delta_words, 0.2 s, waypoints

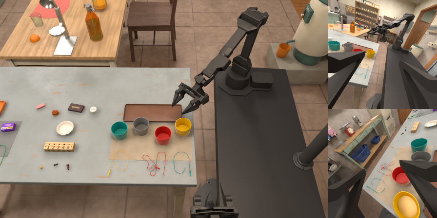R 57 906 694, -66 42 -63, -60 20 77, 66. L 152 874 331, 0 11 99, 100 -2 0, 66. Camera 1127, -1 79 61, 100 1 0

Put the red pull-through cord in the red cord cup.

R left 20 down 18 near 42 tipaway 1 cw 1 tipright 8 L tipaway 0
